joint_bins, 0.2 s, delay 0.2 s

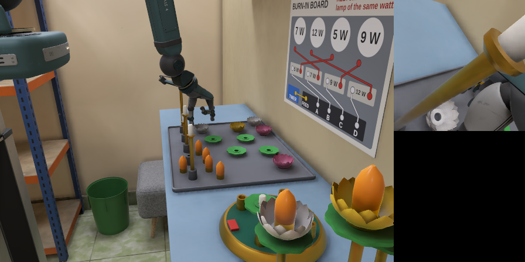R joints -26 61 110 -28 0, 523 239 853, 0 0 -100, 90 43 0, 49, tips 15 3 124, 15 90 126, 7 44 74. Torso joints 790. Base. Camera 371 -736 1193, 12 92 -36, 99 -15 -3

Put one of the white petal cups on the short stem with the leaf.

128 129 127 128 128 127 128 130 128 128 126 128 128 128 128 128 128 128 128
